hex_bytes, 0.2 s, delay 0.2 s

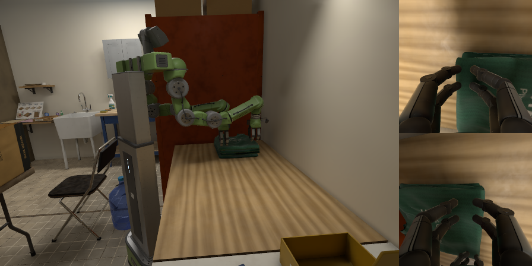R 351 401 1366, -1 97 22, 4 22 -97, 27, tips 18 -21 147, 18 21 147, -18 21 147, -18 -21 147. L 147 429 1349, 1 99 -12, -4 12 99, 15, tips 18 16 147, 18 -15 146, -18 -16 146, -18 16 146. Base. Camera 533, -1 25 97, 100 5 0

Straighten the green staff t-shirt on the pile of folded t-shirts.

8187EB7708368157FCAD48007DF80080082280180081F8008007DF8017AA8067BB81780C7FFE12800800800800800800800800800800800800800800800
